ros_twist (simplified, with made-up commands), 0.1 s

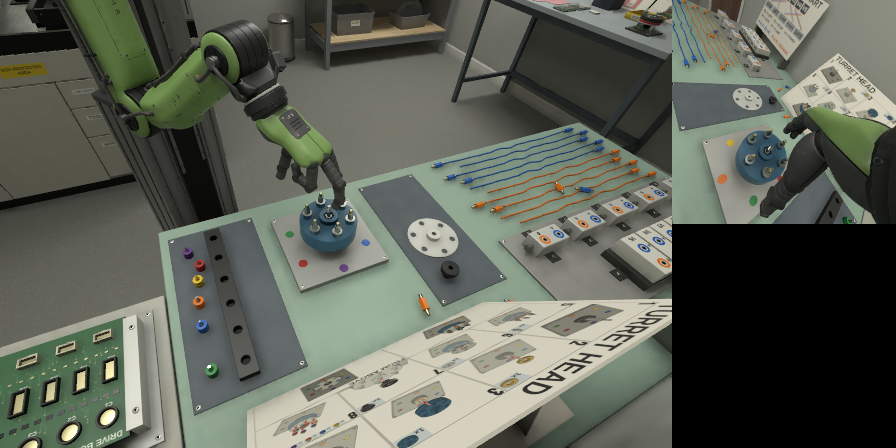R 468 -164 992, 0 0 -100, 100 -3 0, 96, tips 15 -12 123, 23 106 124, 7 106 126, -10 40 66. Base. Camera 697 -520 1365, -29 61 -74, 87 48 5

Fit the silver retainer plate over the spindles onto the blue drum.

twist: {linear: {x: 0.001, y: 0.006, z: 0.002}, angular: {x: 0.00, y: 0.00, z: 0.00}}
gripper: {position: 0.096}
thumb: {thumb_x: 0.000, thumb_y: 0.000, thumb_z: 0.000}
index: {index_x: 0.000, index_y: 0.000, index_z: 0.000}
middle: {middle_x: 0.000, middle_y: 0.000, middle_z: 0.000}
ring: {ring_x: 0.000, ring_y: 0.000, ring_z: 0.000}
cmd_vel: {linear: {x: 0.000, y: 0.000}, angular: {z: 0.28}}
